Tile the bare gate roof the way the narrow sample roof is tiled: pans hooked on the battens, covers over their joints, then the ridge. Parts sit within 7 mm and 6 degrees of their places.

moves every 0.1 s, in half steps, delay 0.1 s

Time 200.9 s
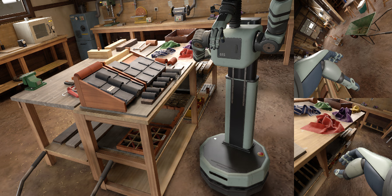C527 R619670744444583506535517592024t512521605i518557605m504558605r490558602e583642679 L564569483500600500566500575081t513510603i518411604m503411605r489410602e645530519

R502526498e500526500 L500528498e500528500
R502534500e500534500 L502534498e500534500
R502540500e500540500 L502540498e500540500
R500546500e500544498 L502546500e502542498
R500552500e502546496 L502552500e504544494
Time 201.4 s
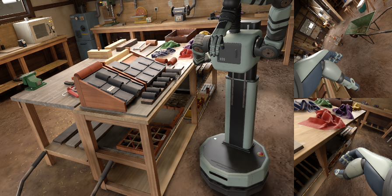C527 R619678744444583506535517592024t512521605i518557605m504558605r490558602e583651679 L564577483500600500566500575081t513510603i518411604m503411605r489410602e644538519

R500550498e502544498 L502550500e502544496
R502544498e500542500 L502546498e500544498
R502540500e500540502 L500542498e500542500
R500540500e500540502 L500542498e500542502
R500540500e500540502 L500542500e500542502
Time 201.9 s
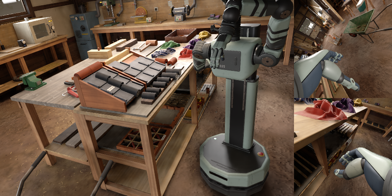C527 R619691744444582506535517592024t512521605i518557605m504558605r490558602e583663678 L564590483500600500566500575081t513510603i518411604m503411605r489410602e645549518

R500540500e500542500 L502540500e500542500
R500540500e498540502 L502540498e500542500
R500542500e498542500 L502542498e500542500
R500540500e500540502 L500540500e500542500
R502542498e500540500 L500542500e500542500
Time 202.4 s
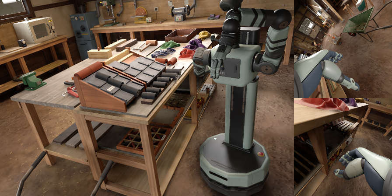C527 R618702744444582506535517592024t512521605i518557605m504558605r490558602e583674678 L564602483500600501566499575081t513510603i518411604m503411605r489410602e645561518

R502542498e500540500 L502542498e500542500
R500540500e500540502 L502540498e500540500
R500538500e500540502 L502538500e500542502
R502540500e500542502 L500542500e500542500
R502542500e498542500 L500542500e500542500
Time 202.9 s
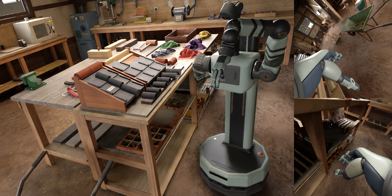C527 R618713744444583506535517592024t512521605i518557605m504558605r490558602e583685678 L564613483500600501566500575081t513510603i518411604m503411605r489410602e645572518

R500540500e498540502 L500540498e500540500
R500542500e500540500 L502542498e500542500
R500540500e500540502 L502542498e500542500
R500542498e500542500 L502542500e500542500
R500540500e500540502 L500540500e500542500
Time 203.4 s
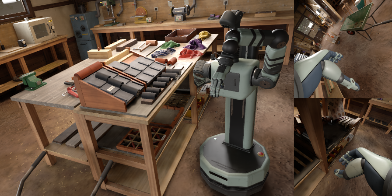C527 R619725744444582506535517592024t512521605i518557605m504558605r490558602e583697678 L564624483500600500566500575081t513510603i518411604m503411605r489410602e645583518

R502542500e500540502 L500542500e500542500
R502540500e500540502 L500542498e500542500
R500540498e500540502 L502542498e500542500
R500542498e500542500 L502544500e500542500
R500540500e498540500 L502540500e500542500
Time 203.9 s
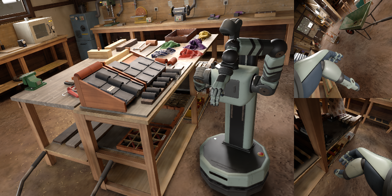C527 R619736744444582506535517592024t512521605i518557605m504558605r490558602e583708678 L564635483500600500566500575081t513510603i518411604m503411605r489410602e645595518

R500542500e500542500 L500540498e500542500
R500540500e500540502 L500540498e498542500
R502542500e500542500 L500544500e500542500
R502540500e498540502 L500542500e500542500
R500540500e500540502 L502540498e500542502
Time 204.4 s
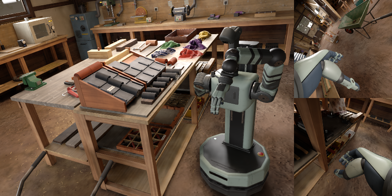C527 R619747744444582506536517592024t512521605i518557605m504558605r490558602e583719678 L564647483500600501566500575081t513510603i518411604m503411605r489410602e645606518

R500538500e498540504 L502538500e500542504
R500532500e496536506 L500532500e498540506
R500524500e498528506 L500524500e496532504
R500516500e500518504 L502516500e498520502
R502510498e500510500 L502510500e500510500
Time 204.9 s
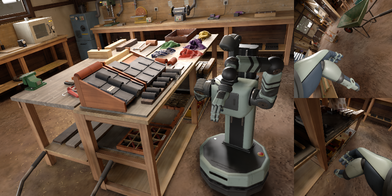C527 R618757744444583506535517592024t512521605i518557605m504558605r490558602e583729679 L564656483500600500566500575081t513510603i518411604m503411605r489410602e644617519

Re500504500
hold
hold
hold
R500504500 L500504498
R500510500e500508500 L500510498e500508498
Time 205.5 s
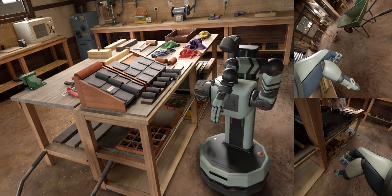C527 R619758744444583506536517592024t512521605i518557605m504558605r490558602e583731679 L564657483500600500566500575081t513510603i518411604m503411605r489410602e644618519

R500516500e498516500 L500516500e500516500
R500522500e498524502 L502524500e500524500
R500528500e500530502 L502530500e500530500
R500536500e500536502 L502538498e500538500
R502544498e500542500 L500544498e500542500
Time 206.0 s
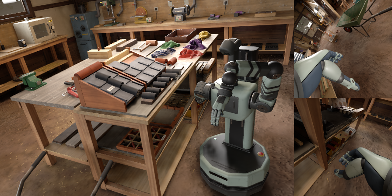C527 R618763744444583506536517592024t512521605i518557605m504558605r490558602e583736679 L564662483500600500566500575081t513510603i518411604m503411605r489410602e645623519

R502550498e500546498 L500548500e502544498
R500552500e502548496 L500552500e502544496
R500548502e502544498 L500548500e502544496
R500544500e500542500 L502546498e502542498
R500542500e500540500 L502542498e500542498
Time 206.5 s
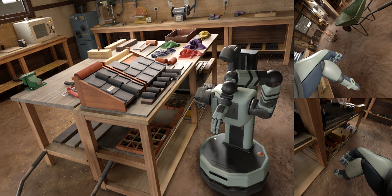C527 R619776744444582506535517592024t512521605i518557605m504558605r490558602e583748678 L564675483500600500566500575081t513510603i518411604m503411605r489410602e645635518

R500538500e498538502 L500538498e500542500
R500538500e500538502 L500540500e500540500
R500542500e500540500 L502544500e500540500
R502540500e500540500 L502540500e500540500
R500538500e498538502 L500538500e500540502
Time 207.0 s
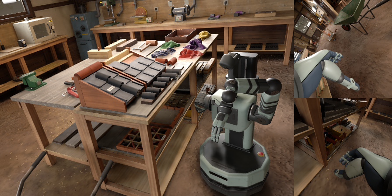C527 R619787744444582506536517592024t512521605i518557605m504558605r490558602e583759678 L564687483500600500566500575081t513510603i518411604m503411605r489410602e645646518

R500536500e498538502 L500538500e498540502
R500542498e500540500 L500542498e500542500
R500542500e500540500 L500542498e500542498
R500540500e500540500 L502542498e500542500
R500538500e500540502 L502538500e500542502
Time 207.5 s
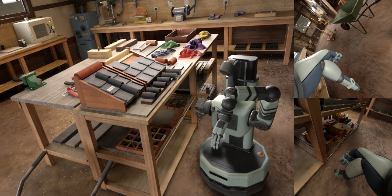C527 R619798744444582506536517592024t512521605i518557605m504558605r490558602e583770678 L564698483500600500566500575081t513510603i518411604m503411605r489410602e645657518

R502542500e500542502 L500542500e500542500
R502542500e500542500 L500542500e500542500
R500540500e500540502 L500542500e500542500
R500542500e500540502 L502542500e500542500
R500544500e500542500 L500544500e500542498
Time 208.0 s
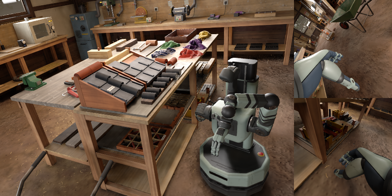C527 R619809744444583506536517592024t512521605i518557605m504558605r490558602e583781678 L564709483500600500566500575081t513510603i518411604m503411605r489410602e645668518

R500542498e500542500 L500542498e500542500
R500540500e500540502 L500542498e500542500
R500538500e498540502 L502540500e500542502
R500540500e498540502 L502540500e500542500
R500544500e500542500 L500542500e500542500
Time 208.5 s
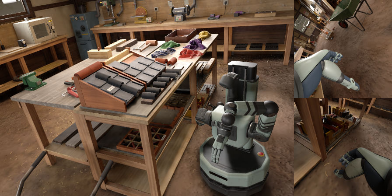C527 R619821744444582506536517592024t512521605i518557605m504558605r490558602e583793678 L564720483500600501566499575081t513510603i518411604m503411605r489410602e645679518

R500542500e500542500 L500542500e500542500
R500542500e500540500 L500542500e500542500
R500538500e500540502 L500540500e500542500
R500540500e500540502 L500542498e500542500
R500540500e500540502 L502542498e500542500
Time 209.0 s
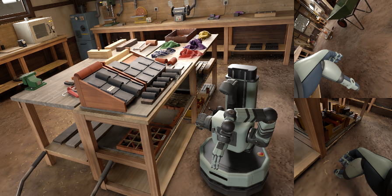C527 R619832744444583506535517592024t512521605i518557605m504558605r490558602e583804678 L564731483500600500566500575081t513510603i518411604m503411605r489410602e645691518

R500544500e500542500 L502542500e500542500
R502542500e498542500 L500542500e500542500
R500538500e498538502 L500538500e498540502
R500528500e498534506 L500530500e498538506
R500522500e498526506 L500522500e498532506
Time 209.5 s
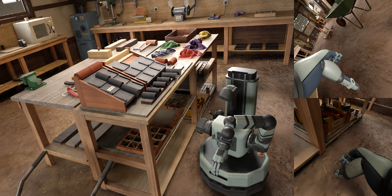C527 R619843744444582506535517592024t512521605i518557605m504558605r490558602e583815679 L564742483500600501566499575081t513510603i518411604m503411605r489410602e645702519

R500514500e498518504 L500516498e498520502
R500508500e500508500 Le500508500
Re500502500
hold
hold
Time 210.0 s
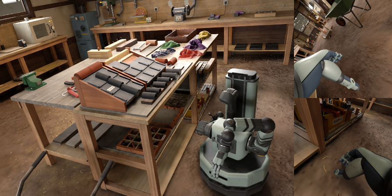C527 R619846744444583506536517592024t512521605i518557605m504558605r490558602e583819679 L564746483500600500566500575081t513510603i518411604m503411605r489410602e644707519

hold
R490500502498498500500
R474500507496496500500
R448498512494494498500
R425498518492492498500
R407496521492492498500
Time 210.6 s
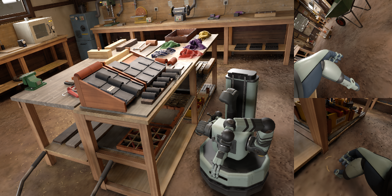C527 R613846745444583503533519592024t512521605i518557605m504558605r490558602e580820679 L564746483500600500566500575081t513510603i518411604m503411605r489410602e644707519

R399496519492494498500
R395496519492494500500
R395496517494494500500
R394496515494494500500 L502500500
R394496513496496500500
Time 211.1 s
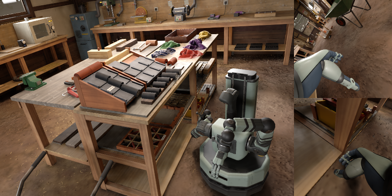C527 R586846750446584493528526593024t512521605i518557605m504558605r490558602e569823676 L564746483500600500566500575081t513510603i518411604m503411605r489410602e644707519

R394496511496498500500
R394496509498498500500
R394496507498498500500
R394496505
R392496503
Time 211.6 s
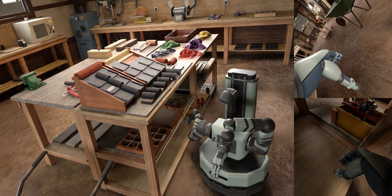C527 R557845752448584489526528592024t512521605i518557605m504558605r490558602e563826671 L564746483500600500566500575081t513510603i518411604m503411605r489410602e644707519

R394494503
R394494501502500502500
R394494499502502502500
R394496497502504502500
R394494495504504502500
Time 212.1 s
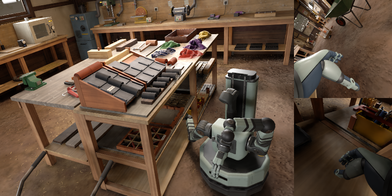C527 R528844752447584489526528592024t512521605i518557605m504558605r490558602e561827670 L564746483500600500566500575081t513510603i518411604m503411605r489410602e644707519

R394494491506504502500
R394494491506504502500
R394496489506506502500
R396494487508506502500
R402494485508506504500
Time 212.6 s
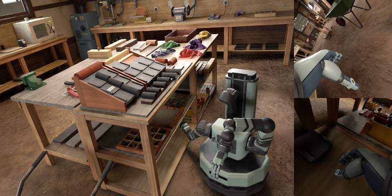C527 R500843750446584495531525592024t512521605i518557605m504558605r490558602e559824673 L564746483500600500566499575081t513510603i518411604m503411605r489410602e645707519

R416496484508508504500
R440496486506506502500
R464496491506504502500
R484498496
R496498500
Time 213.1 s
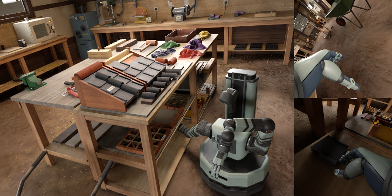C527 R481843747444583504535519592024t512521605i518557605m504558605r490558602e554819676 L564746483500600501566499575081t513510603i518411604m503411605r489410602e645707519

hold
hold
hold
B494498502
B484495506
B473490511
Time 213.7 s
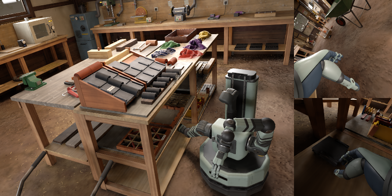C527 R480842747444583505535519592024t512521605i518557605m504558605r490558602e554819676 L565746483500600501566499575081t513510603i518411604m503411605r489410602e645707520

B463486515
B454483519
B446481521
B442479523
B439478525
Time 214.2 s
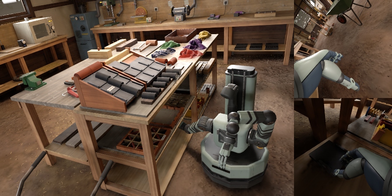C527 R480843759444583501530519594024t512521605i518557605m504558605r490558602e558819692 L580746501500600501561499579081t513510603i518411604m503411605r489410602e658707542

B438477525
B439478524
B443479523
B448481521
B456484518
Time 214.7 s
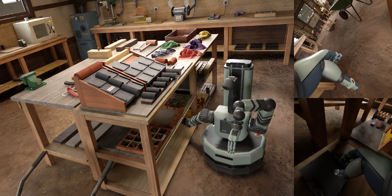C527 R478843777444583496521519596024t512521605i518557605m504558605r490558602e562819718 L601746529500600500554500584081t513510603i518411604m503411605r489410602e675707577

B464487515
B474491511
B485495506
hold
hold
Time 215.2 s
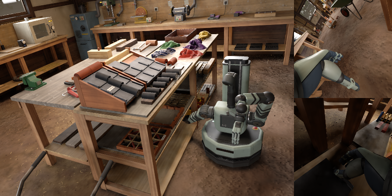C527 R476843787444583493516519597024t512521605i518557605m504558605r490558602e563819732 L611746545500600500550500587081t513510603i518411604m503411605r489410602e683707597

hold
hold
hold
R500510500
R500522500
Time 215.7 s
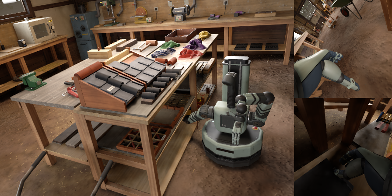C527 R476843787444583493516519597024t512521605i518557605m504558605r490558602e563819732 L611746545500600501550499587081t513510603i518411604m503411605r489410602e683707597

R500534498500500498500
R500540498
R500538500
R502532500
R502522500
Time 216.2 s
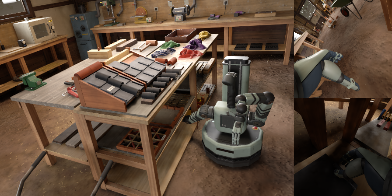C527 R476852787445583493517519597024t512521605i518557605m504558605r490558602e564820732 L611746545500600501550499587081t513510603i518411604m503411605r489410602e683707597

R500514500
R500506500
hold
Rt499503500i500499500m500499500r500499500
Rt499506499i500496500m500495500r500496500
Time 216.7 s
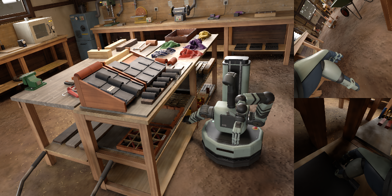C527 R476855787445583493517519597025t514520605i518557605m504558605r490558602e564820732 L611746545500600501550499587081t513510603i518411604m503411605r489410602e683707597

hold
Rt499507499i500496500m500495500r500496500
Ri500496500m500495500r500496500
Ri500496500m500495500r500496500
Rt498506500i500495500m500495500r500496500
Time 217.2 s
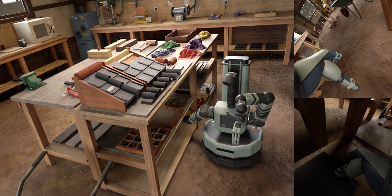C527 R476855786445583493516519597017t515522605i518552605m504552605r490553602e564820732 L611746545500600501549499587081t513510603i518411604m503411605r489410602e683707597

Rt498506500i500495500m500495500r500496500
Rt498507499i500495500m500495500r500496500
Rt498502499i500495500m500495500r500496500
R502506500t499512497i500496499m500498499r500494500
Rt501528489i499488494m500495496r500494500
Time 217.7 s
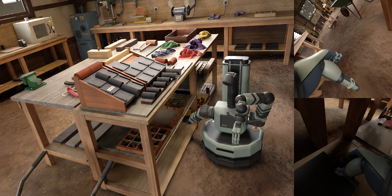C527 R476854787445583493516519597010t515523606i518547606m504545606r490547602e564820732 L611746545500600501550499587081t513510603i518411604m503411605r489410602e683707597

Rt503541479i498482489m500491494
Rt504542476i498479488m501489494
Rm501489494r501493497
Rt503540477
Rm498487493
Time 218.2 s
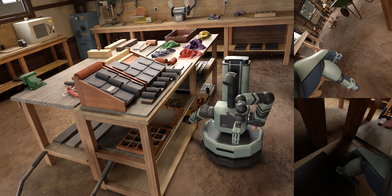C527 R476855787445583493516519597007t516526605i518546605m506546605r489543603e564820732 L611746545500600501550499587081t513510603i518411604m503411605r489410602e683707597

hold
hold
R502492500
R502478500
R500456500
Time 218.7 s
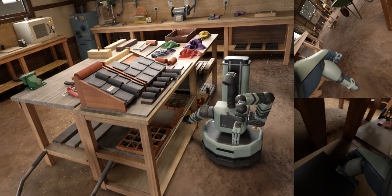C527 R476855787445583494517518597007t516526605i518545605m507546605r489542602e564820732 L611746545500600501550499587081t513510603i518411604m503411605r489410602e683707597

R498440500r502493496
R500444500
R502460500
R502478500
R500490500m497486492r500494497
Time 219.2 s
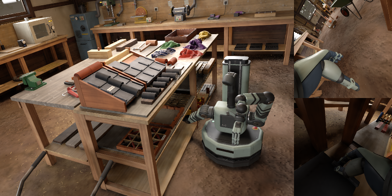C527 R476844787445584494517518597007t516526605i518545605m507546605r490542602e563819732 L611746545500600501550499587081t513510603i518411604m503411605r489410602e683707597

hold
R500496500498500502500
Rm500488493 B501500500
R502496500 B505502497
B512506493
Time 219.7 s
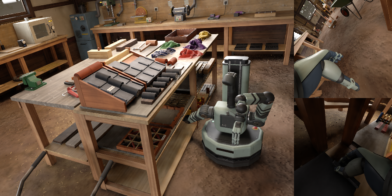C527 R476843787445583493517519597006t515526605i518546605m503545605r489542602e562818732 L611746545500600500550500587081t513510603i518411604m503411605r489410602e683707597

Rm501490494 B521510488
B529514483
B537517479
B544521475
B550523471
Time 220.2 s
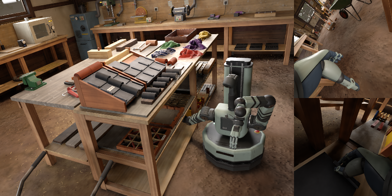C527 R481843782445583496521519596006t515526605i517546605m502544604r489541601e564819723 L604746534500600500554500584081t513510603i518411604m503411605r489410602e678707582

B555525468
B559527466
B562528465
B563528464
Rt502540477m502490495 B564528464
